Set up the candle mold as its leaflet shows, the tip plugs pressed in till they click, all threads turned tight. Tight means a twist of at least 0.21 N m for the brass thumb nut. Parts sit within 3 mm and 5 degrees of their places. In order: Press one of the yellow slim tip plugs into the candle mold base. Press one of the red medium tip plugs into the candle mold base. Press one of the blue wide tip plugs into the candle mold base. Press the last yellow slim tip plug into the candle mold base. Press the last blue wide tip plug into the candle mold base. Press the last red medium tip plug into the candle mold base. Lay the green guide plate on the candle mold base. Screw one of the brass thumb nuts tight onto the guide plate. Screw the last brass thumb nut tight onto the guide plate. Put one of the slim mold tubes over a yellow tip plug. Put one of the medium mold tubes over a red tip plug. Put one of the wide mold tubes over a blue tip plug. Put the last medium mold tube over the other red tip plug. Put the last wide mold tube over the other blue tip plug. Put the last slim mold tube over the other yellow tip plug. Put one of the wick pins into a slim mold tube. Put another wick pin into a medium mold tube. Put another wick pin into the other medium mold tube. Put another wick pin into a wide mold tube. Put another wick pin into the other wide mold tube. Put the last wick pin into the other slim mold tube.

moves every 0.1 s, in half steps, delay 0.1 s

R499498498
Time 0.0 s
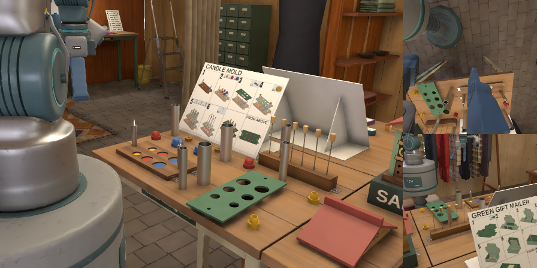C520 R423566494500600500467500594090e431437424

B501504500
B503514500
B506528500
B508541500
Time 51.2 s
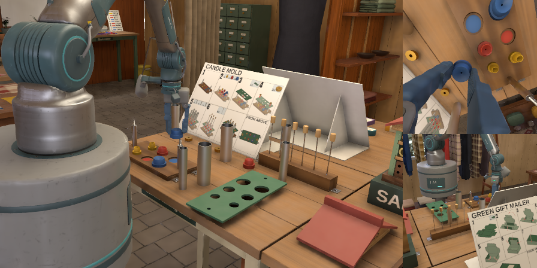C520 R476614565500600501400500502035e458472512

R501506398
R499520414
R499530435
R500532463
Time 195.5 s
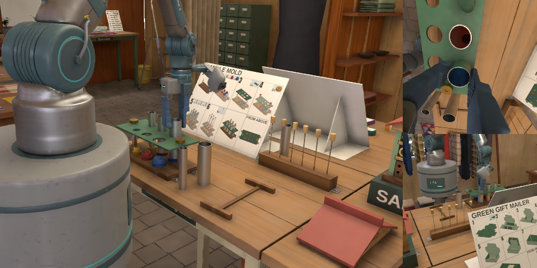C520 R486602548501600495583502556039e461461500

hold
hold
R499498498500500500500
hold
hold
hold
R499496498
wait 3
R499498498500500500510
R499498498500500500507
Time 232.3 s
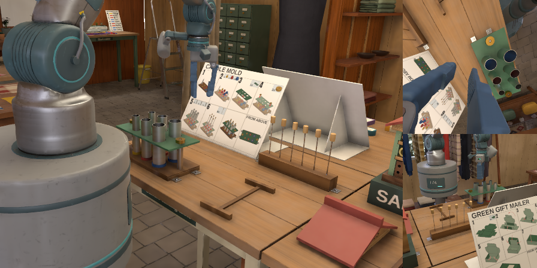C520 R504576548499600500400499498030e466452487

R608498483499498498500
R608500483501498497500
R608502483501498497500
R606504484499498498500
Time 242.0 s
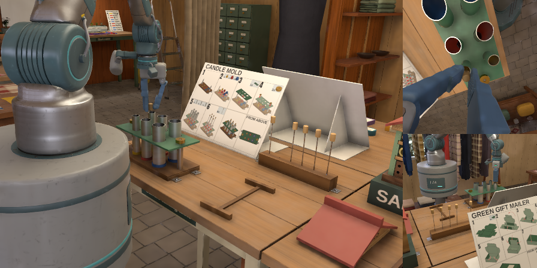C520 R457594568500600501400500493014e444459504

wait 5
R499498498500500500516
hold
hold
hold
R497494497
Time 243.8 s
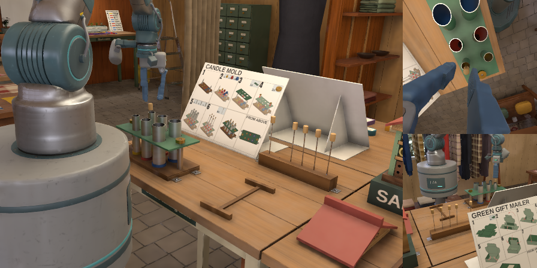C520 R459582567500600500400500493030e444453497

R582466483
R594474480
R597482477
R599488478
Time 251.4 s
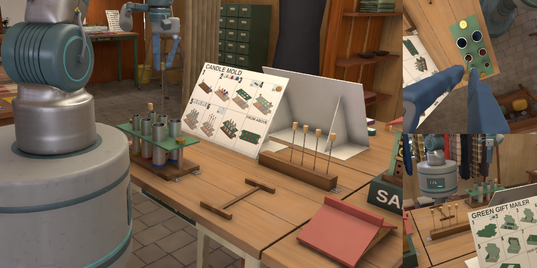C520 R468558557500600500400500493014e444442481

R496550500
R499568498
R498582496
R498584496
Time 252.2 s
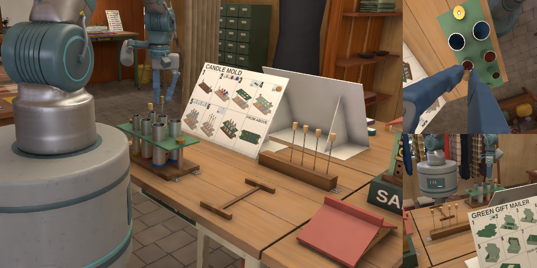C520 R468587557500600499400500493014e449452496

R499520498
R498512496
R498508496
R498506496
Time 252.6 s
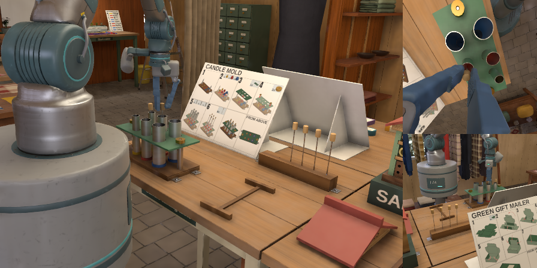C520 R468591557500600500400500493014e450454498

R499502498
hold
hold
hold
R497502497
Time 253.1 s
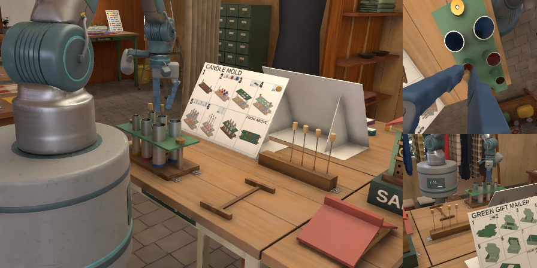C520 R468591557500600500400500493014e450454498

R495504498
R493506499
R492506497
R494506496
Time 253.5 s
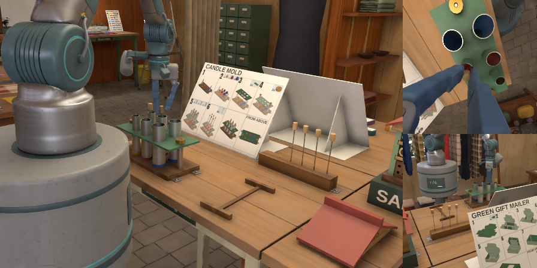C520 R467593557500600500400500493014e449455499

R498504496
R499502498
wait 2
R499498498
hold
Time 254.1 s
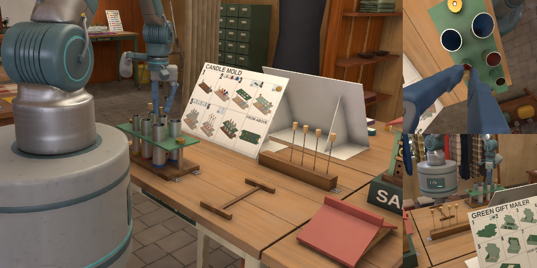C520 R467594557500600500400500493014e450456499

hold
hold
R498498496500500500516
hold
hold
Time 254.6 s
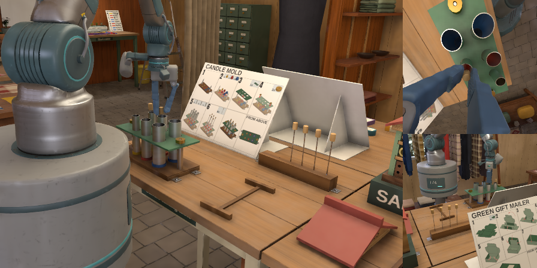C520 R467594557500600500400500493029e450456499

hold
hold
R497496497
R494494496
R494484496
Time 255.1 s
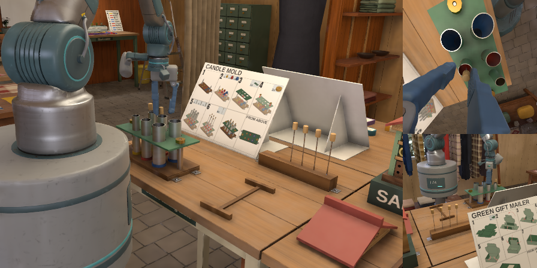C520 R466593557500600500400500493030e449455499

R497472497
R499456498
R503442497
R522438491
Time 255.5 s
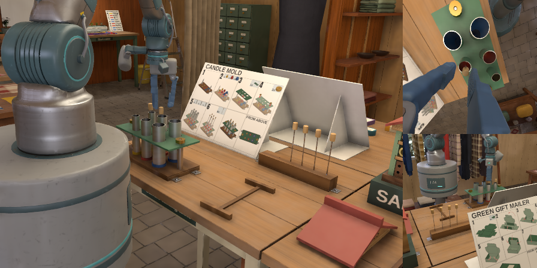C520 R467585557500600500400500493030e448451495

R547442487
R573454483
R590464477
R600476474
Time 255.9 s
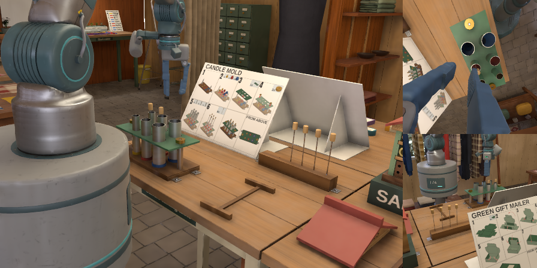C520 R481575554500600500400500493030e453448488

R601482473
R601490473
R602492475
R602496475
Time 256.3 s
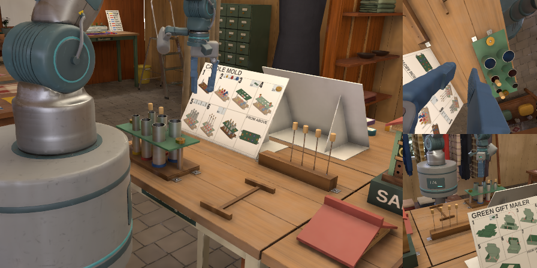C520 R504573549499600500400499493030e463450486

R603498472
R603500472
R603502472
R602504475
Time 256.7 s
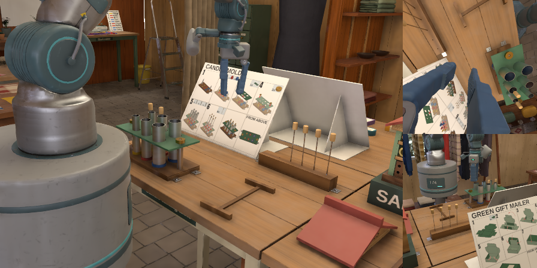C520 R526573544499600500400499493030e475455485

R602506475
R601508473
R601512473
R600516474
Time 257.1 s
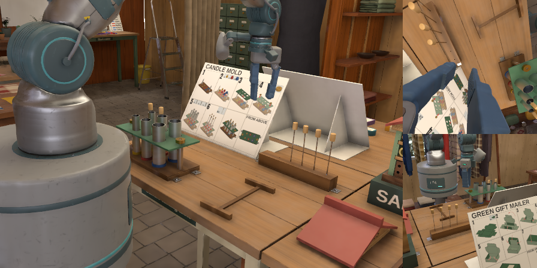C520 R549576539499600500400499493030e487464484

R598522474
R586530477
R568536482
R543534489
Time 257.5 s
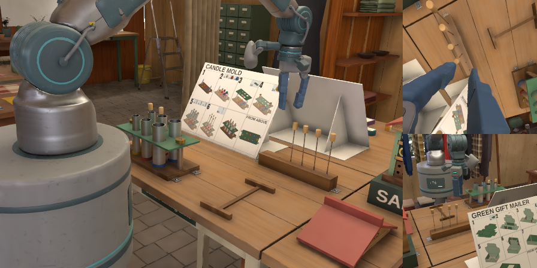C520 R568582535499600499400499493030e499476484

R520528492
R505516496
R499506498502500499500
hold
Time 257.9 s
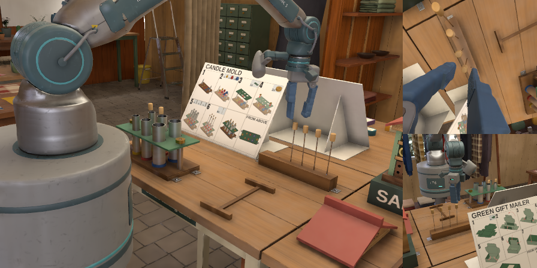C520 R571587534500600500400500493030e501479484

hold
R501506497
R503516497
R503526497
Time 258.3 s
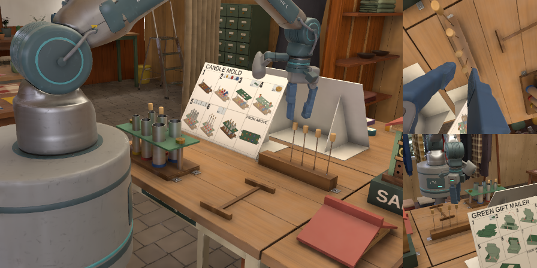C520 R571589534500600500400500493030e502481485

R501530497
R501526497
R501518497
R501512497
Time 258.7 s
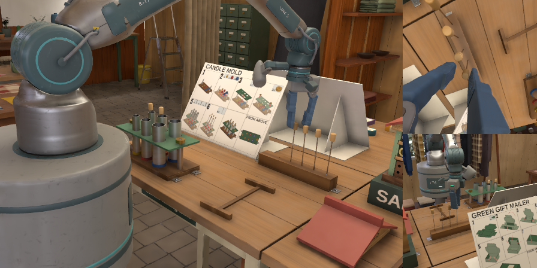C520 R572595534500600500400500493030e504484485

hold
R499500498
hold
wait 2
R498496496500500500482
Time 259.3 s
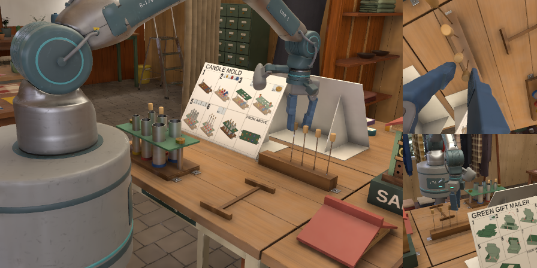C520 R572596534500600500400500493030e504485486

hold
hold
hold
R499490498
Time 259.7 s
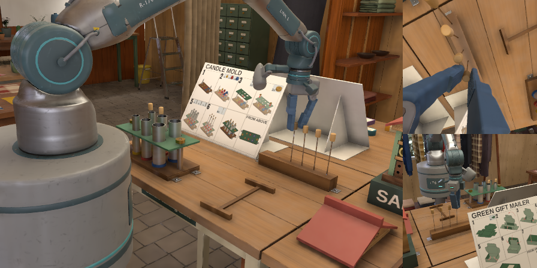C520 R572596534499600500400499493014e504485486

R499476498
R499458498
R498442496
R495442498
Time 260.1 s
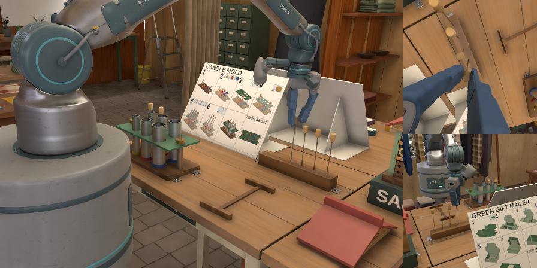C520 R572587534500600500400500493014e502481484

R488452498
R474466500
R453472502
R429474506
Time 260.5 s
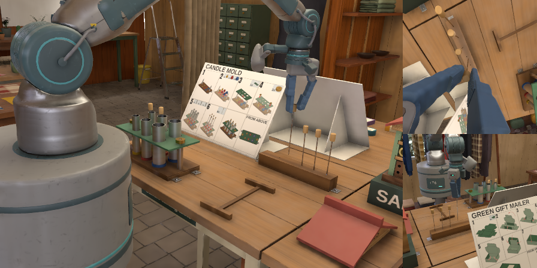C520 R567581534500600500400500493014e498474483

R412470507
R402468509
R399468507500500500500
R399468507
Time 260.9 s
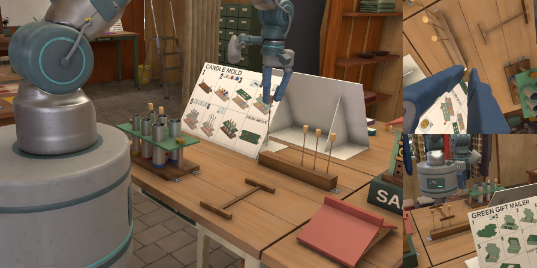C520 R547575536501600500400501493014e485461482

R399468507
R400468509
R400468509
R397466508
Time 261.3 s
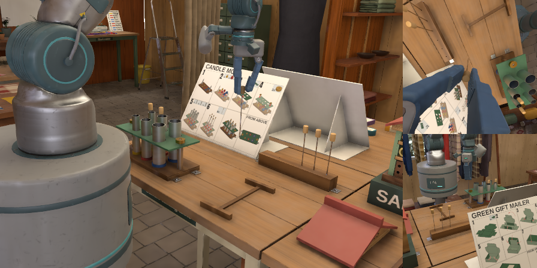C520 R522568539501600500400501493014e472450480

R397466508
R400468509
R400470509
R400470509
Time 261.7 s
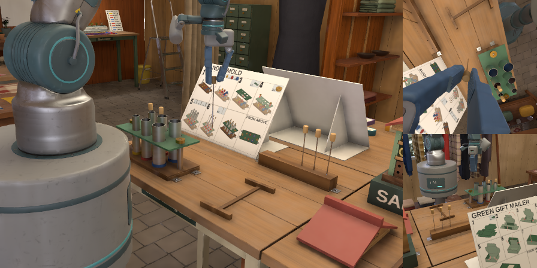C520 R503562541501600500400501493014e459443476

R397470508
R397470508
R397474508
R398478510
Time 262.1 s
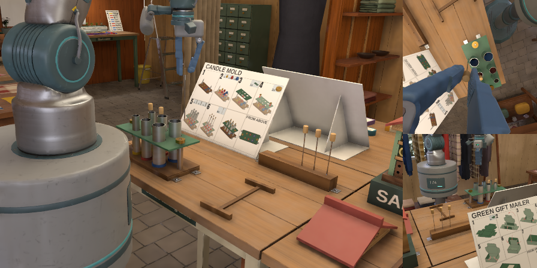C520 R479556543501600500400501493014e447438472

R398480510
R406486509
R419496508
R440506506
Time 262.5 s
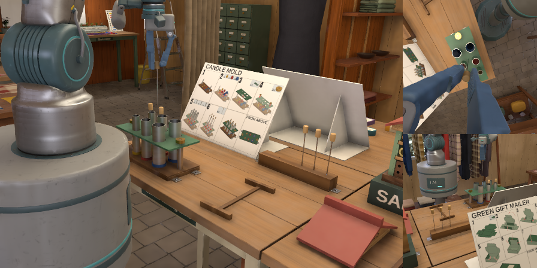C520 R462555545501600500400501493014e440436470

R465514504
R485514500
R495506498
R497498497
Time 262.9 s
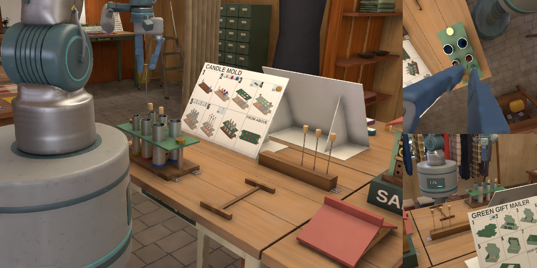C520 R457557546500600500400500493014e439436471

hold
hold
R497510497
R495528498
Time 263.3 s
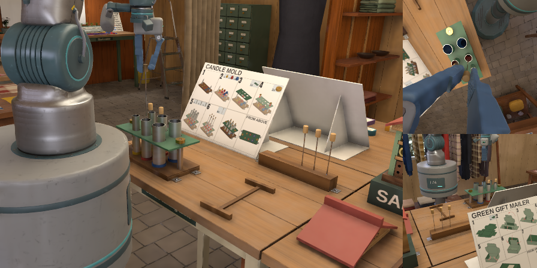C520 R457558546500600500400500493014e439437472

R496550500
R497568499
R498582496
R498586496
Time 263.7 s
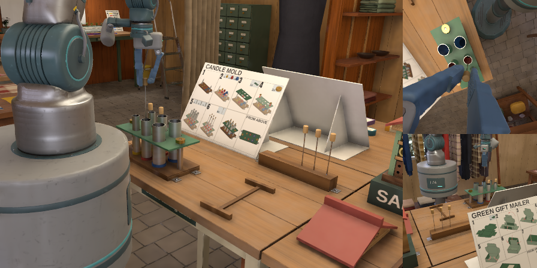C520 R456573546500600500400500493014e441441481

R499576498
R498562496
R498544496
R498530496
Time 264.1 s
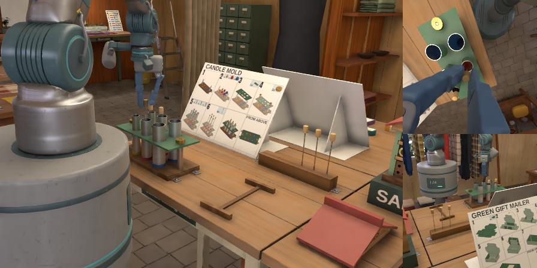C520 R456587546500600500400500493014e443447490

R499518498
R498514496
R499510498
R499506498
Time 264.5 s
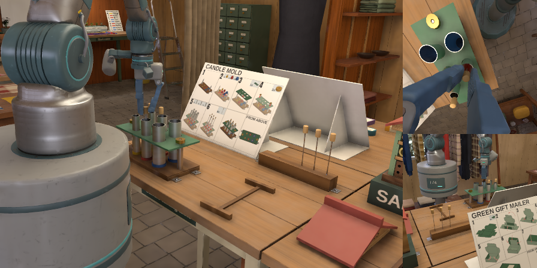C520 R456591546500600500400500493014e444449493

hold
hold
hold
R497502497
R494504496
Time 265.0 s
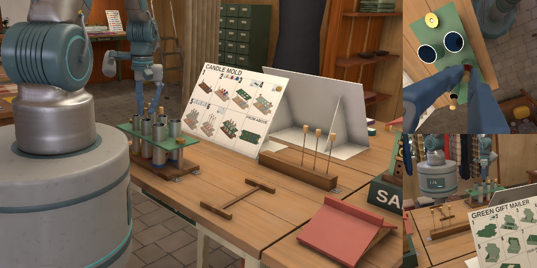C520 R456592546500600500400500493014e444449493

R494506496
R494506496
R497508497
R497506497
